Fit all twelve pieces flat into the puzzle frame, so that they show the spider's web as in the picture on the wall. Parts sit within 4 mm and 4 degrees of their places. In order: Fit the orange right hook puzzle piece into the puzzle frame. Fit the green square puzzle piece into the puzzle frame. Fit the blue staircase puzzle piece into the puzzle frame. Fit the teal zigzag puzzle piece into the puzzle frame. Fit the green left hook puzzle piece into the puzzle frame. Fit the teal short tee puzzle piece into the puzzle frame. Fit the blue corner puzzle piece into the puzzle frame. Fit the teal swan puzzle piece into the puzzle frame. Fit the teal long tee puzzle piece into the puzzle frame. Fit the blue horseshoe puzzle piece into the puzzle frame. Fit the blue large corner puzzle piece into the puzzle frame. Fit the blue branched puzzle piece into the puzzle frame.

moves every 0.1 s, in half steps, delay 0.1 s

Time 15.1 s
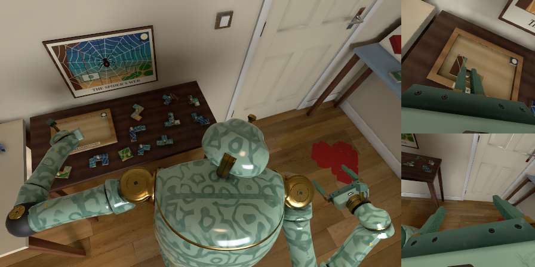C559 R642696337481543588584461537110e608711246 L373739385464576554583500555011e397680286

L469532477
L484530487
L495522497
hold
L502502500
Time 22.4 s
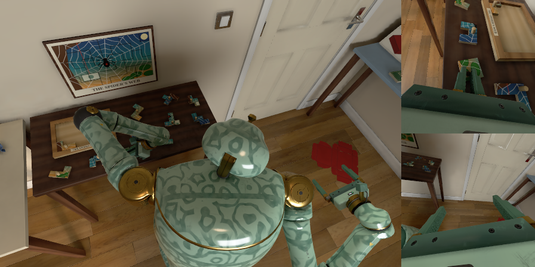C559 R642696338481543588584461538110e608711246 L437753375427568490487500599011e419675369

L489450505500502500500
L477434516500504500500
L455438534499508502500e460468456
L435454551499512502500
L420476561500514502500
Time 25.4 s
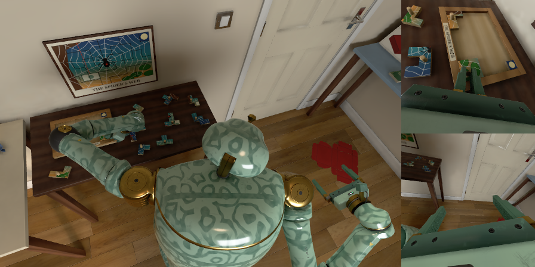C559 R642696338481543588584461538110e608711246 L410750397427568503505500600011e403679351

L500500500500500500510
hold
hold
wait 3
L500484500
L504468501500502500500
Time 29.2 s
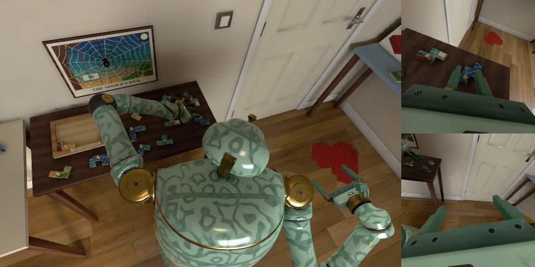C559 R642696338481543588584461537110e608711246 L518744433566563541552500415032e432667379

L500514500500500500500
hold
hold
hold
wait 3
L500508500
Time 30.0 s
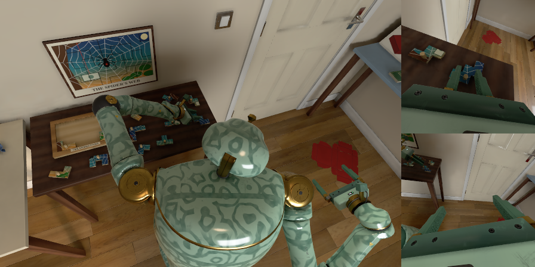C559 R642696338481543588584461538110e608711246 L519748433567563539551500414032e433670379

L500516500500502500500
L500522500
L500522500
L500516498
L500508500
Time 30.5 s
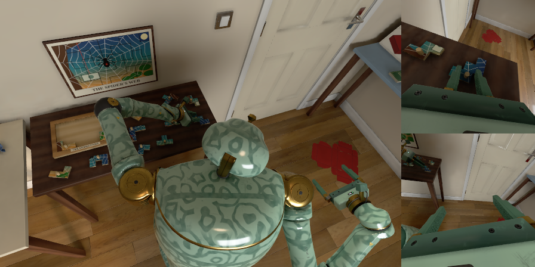C559 R642696338481543588584461538110e608711246 L519753433567563539550500413032e434674380

L500504500
L500502500
hold
hold
L500500500500500500468
hold
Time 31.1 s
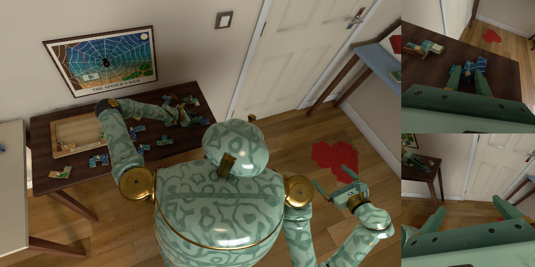C559 R642696338481543588584461538110e608711246 L518754433567563539550500413032e434676380

hold
hold
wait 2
L500484498
L498464499500498500500
L487440497500488500500
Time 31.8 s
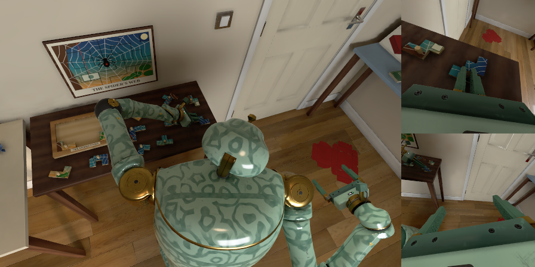C559 R642696338481543588584461538110e608711246 L518753433567563539550500413011e434675380

L472428497500478500500
L453442495500464500500
L439464495500452500500
L429482497500448500500
L429492497500446500500
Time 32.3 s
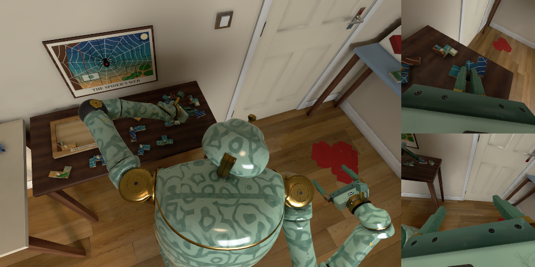C559 R642696338481543588584461538110e608711246 L509739432555563555571500430011e422671372

L429498497502446500500
L429500495502446500500
L431502495500446500500
L431502495500446500500
L431502495500446500500
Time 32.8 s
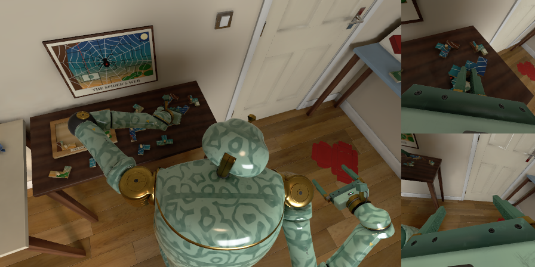C559 R642696338481543588584461538110e608711246 L489737431522562575596500473011e414678365

L430502493500446500500
L428502493500444500500
L428502493499444502500
L430502493499446502500
L430502493500446500500
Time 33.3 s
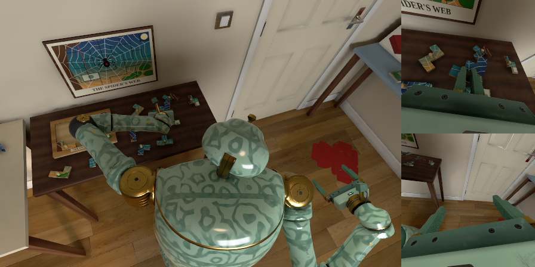C559 R642696338481543588584461538110e608711246 L470737429482562576597500523011e414682365

L432502492500446500500
L430502491498444500500
L432502490498446500500
L430502491499444502500
L430502493500444502500e514488515
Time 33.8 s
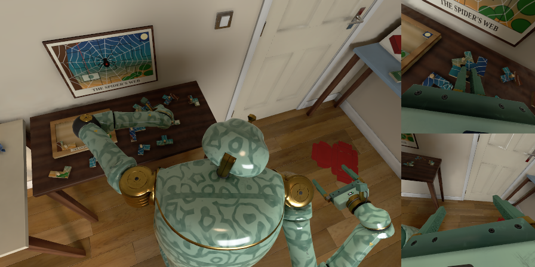C559 R642696338481543588584461538110e608711246 L451737427448562558574500567011e416683366

L432500492500446500500e511486512
L432500490498446500500
L431502488498446500500
L432500490500446500500
L434500490500446500500
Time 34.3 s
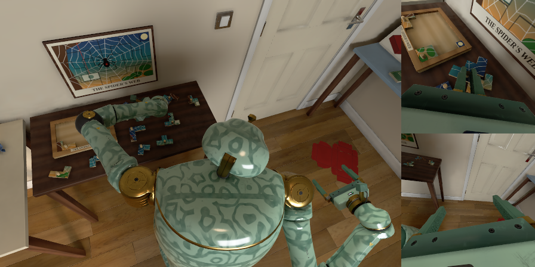C559 R642696338481543588584461538110e608711246 L431738425425562524531500595011e419681369

L434500490500446500500
L434498490500446500500
L434498490500448500500
L434502492500448500500
L440508492500452500500
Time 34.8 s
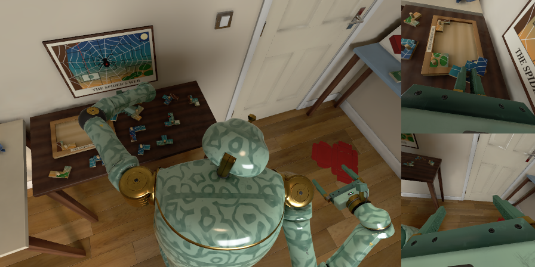C559 R642696338481543588584461537110e608711246 L413738422423562485481500598011e422679372

L449514492500458500500
L459526494500468500500
L474536496500480500500
L487534499500490502500
L496526499
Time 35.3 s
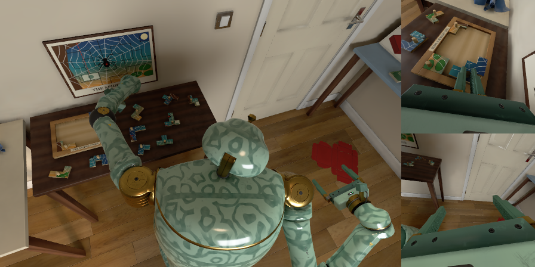C559 R642696338481543588584461538110e608711246 L400743420434562458447501585011e428685376

L500514500
hold
hold
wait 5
L500502500
L500506500502500500500
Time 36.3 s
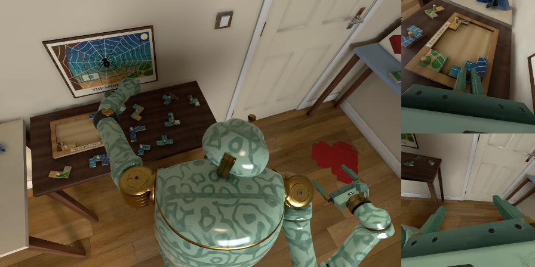C559 R642696338481543588584461538110e608711246 L400747420434562457446500584011e430687376

L500508500
L500508498
L500508500
L500506502
L500506502
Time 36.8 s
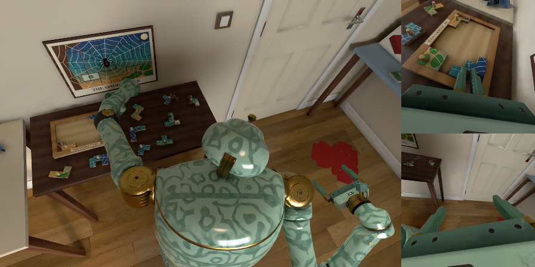C559 R642696338481543588584461538110e608711246 L400749420434562458446500584011e430689376

L502504501
L502502500
hold
hold
L500500500500500500510
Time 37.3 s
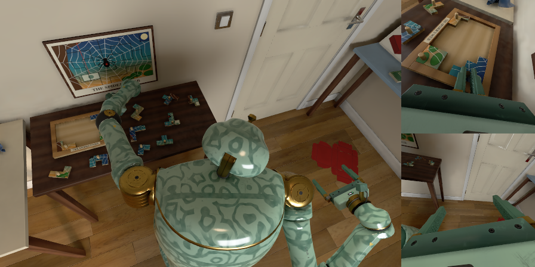C559 R642696338481543588584461538110e608711246 L400750421434562458446500584011e431689377

hold
hold
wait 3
L500486500
L504470501500502500500
L522454507500510500500
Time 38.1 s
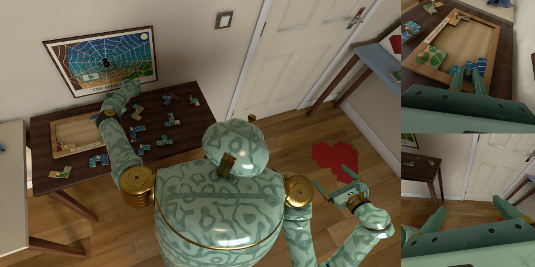C559 R642696338481543588584461538110e608711246 L400749421434562458446500584021e431689377

L543444516500520500500
L568454526500530500500
L587472536499538502511
L597486540499542502500
L598494539500544500500
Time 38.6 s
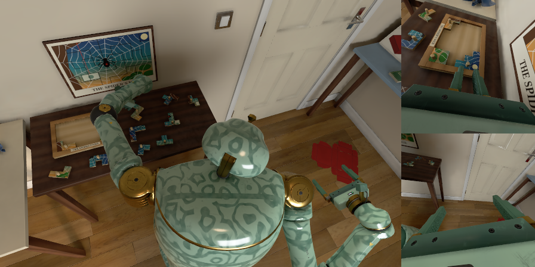C559 R642696338481543588584461537110e608711246 L414738427426562474467500594032e430681377

L598498539500544500500
L601500541500544500500
L601500541500544500500
L603500540500546500500
L601498541500544500500
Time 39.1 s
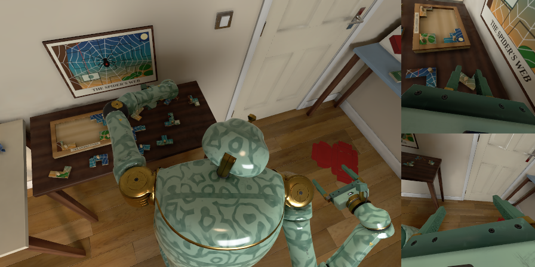C559 R642696338481543588584461538110e608711246 L442737438421561507509500600032e440682383

L605498542500546500500
L603500540500546502500
L603500540500546502500
L605498542502548500500
L605498542502548500500
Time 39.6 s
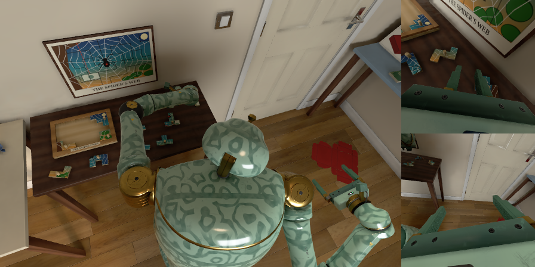C559 R642696338481543588584461538110e608711246 L471737449430560539549501587032e453686386

L608500543502548500500
L605502542502548500500
L598510539500544500500e542500504
L587520534500538500500e542502502
L562532526502530500500
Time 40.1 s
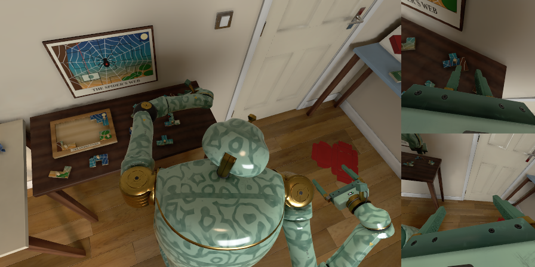C559 R642696338481543588584461537110e608711246 L499738460453560564581501558032e466687388

L539540515502520500500
L516536506
L503526503
L498514500
hold
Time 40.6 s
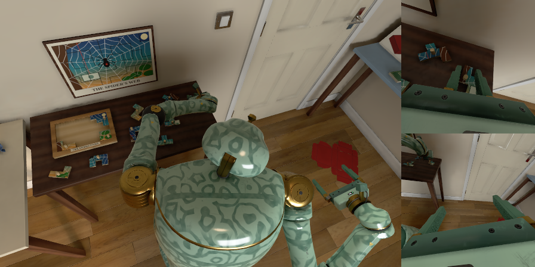C559 R642696338481543588584461538110e608711246 L509747464463560571589501545032e472692387

hold
hold
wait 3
L500508500500502500500
L500516500
L498522500500502500500
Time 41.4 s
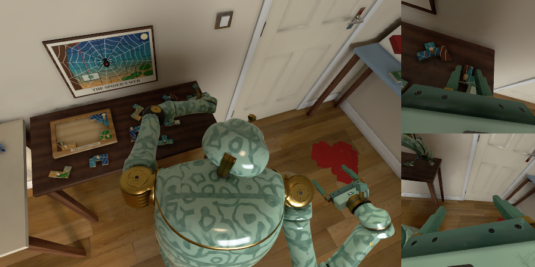C559 R642696338481543588584461538110e608711246 L509748464464560571589501545032e472692387

L500524500
L500518498
L500508500
L500504500
hold
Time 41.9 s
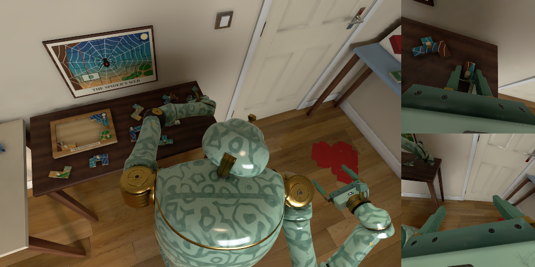C559 R642696338481543588584461538110e608711246 L509753465464560572590501544032e473695387

hold
L500500498500500498468
hold
L500500500500500500500
hold
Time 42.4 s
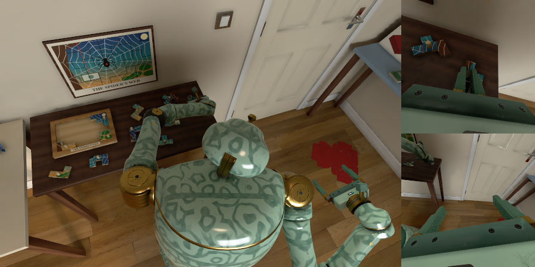C559 R642696338481543588584461538110e608711246 L509754464465560572590500544011e473695387

hold
hold
L500484498
L497466497
L484444492
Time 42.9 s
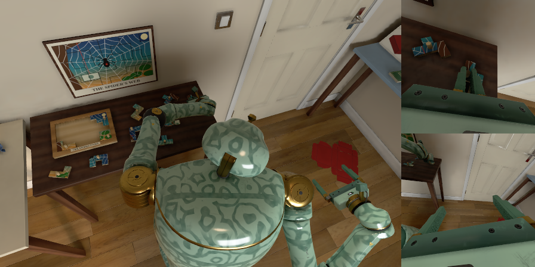C559 R642696338481543588584461538110e608711246 L509752464465560572590500544011e473695387

L465432484e446456507
L439440472
L416458461500498500500
L404476456
L400490453
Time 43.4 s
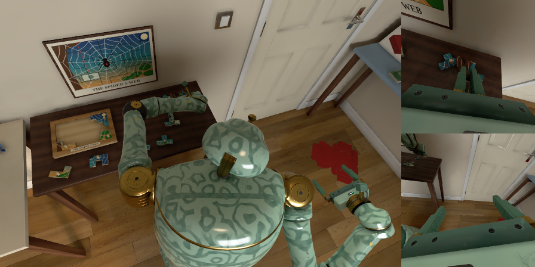C559 R642696338481543588584461538110e608711246 L495738457465560572590500544011e455685387

L399498451498496500500
L400500453
L400500453e414486452
L400500453500498502500
L400500453
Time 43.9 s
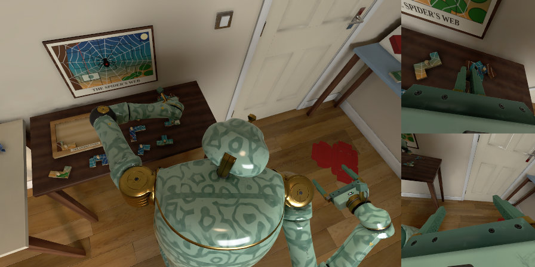C559 R642696338481543588584461538110e608711246 L468737444464560571589500545011e428682376

L399500451500498500500
L401500451
L402500452500498500500
L404500454
L402500452500498500500
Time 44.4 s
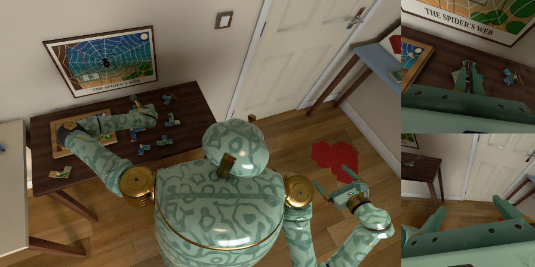C559 R642696338481543588584461538110e608711246 L440737431463560571589500546011e407681356

L403500452
L402500452498498500500
L402498452
L402498452500498502500
L402500452
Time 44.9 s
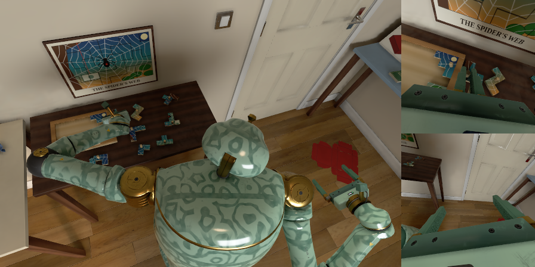C559 R642696338481543588584461538110e608711246 L414737418462561570588501547011e395679329

L402500452500498500500
L402498452
Re500498500 L403498452500498500500e504500419
L404498454
L402498454502498500500
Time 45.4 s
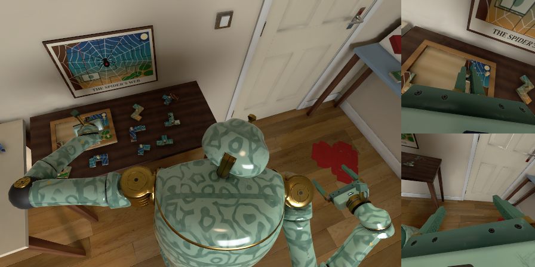C559 R642696338481543588584461538110e608711246 L387737405461561569587501549011e393677304

L403502452
L406502453500498500500
L415510457
L427520463e503500489
L449530476
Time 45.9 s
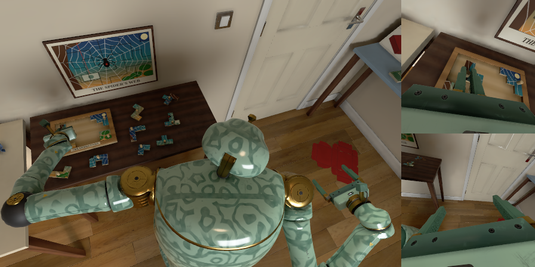C559 R642696337481543588584461538110e608710246 L362739393460561569587500550011e395674292

L467538485
L486532493
L497522497
L502512500
L500504500
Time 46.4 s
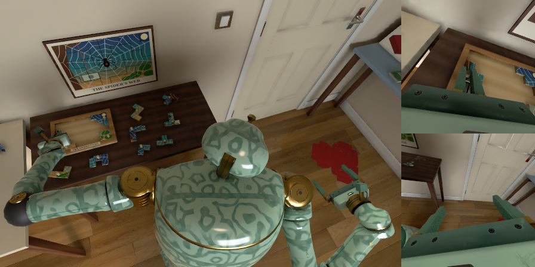C559 R642696338481543588584461538110e608711246 L356747390460561569587500550011e395677293

hold
hold
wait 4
L500502500
L500504500
L500506500
